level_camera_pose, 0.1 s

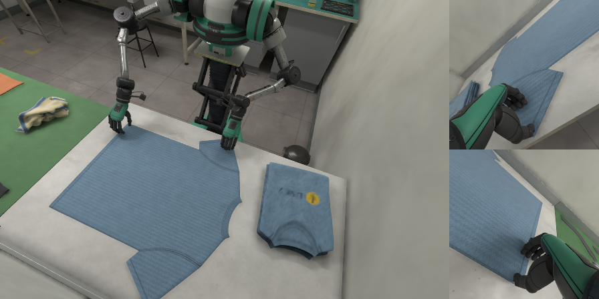R -445 841 715, -1 100 -2, -38 -2 -93, 42, tips 15 18 124, 21 75 126, 4 75 125, -12 76 122, -27 78 109. L 72 839 648, -2 100 -3, 37 4 93, 42, tips 15 -18 124, 21 -75 125, 4 -75 125, -12 -76 122, -27 -78 109. Base. Camera 856, 6 81 58, 100 -7 0
R389710429499600498462498407042t500500500i500500500m500500500r500500500l500500500 L518710412498600497537504593042t500500500i500500500m500500500r500500500l500500500 B500500500

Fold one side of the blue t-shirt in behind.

R389711429 Lr500501500
